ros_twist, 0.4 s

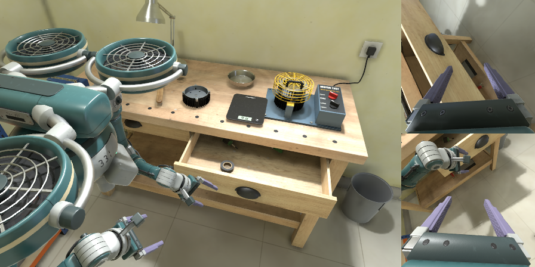R 273 -73 188, 17 67 -72, 78 -54 -32, 80. L 374 192 43, 53 38 -76, -49 -59 -64, 78. Camera 526 -406 905, -22 72 -66, 96 29 0

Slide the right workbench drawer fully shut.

right_twist: {linear: {x: 0.000, y: 0.000, z: 0.000}, angular: {x: 0.00, y: 0.00, z: 0.00}}
right_gripper: {position: 0.080}
left_twist: {linear: {x: -0.021, y: 0.102, z: -0.092}, angular: {x: 0.21, y: 0.09, z: -0.08}}
left_gripper: {position: 0.078}
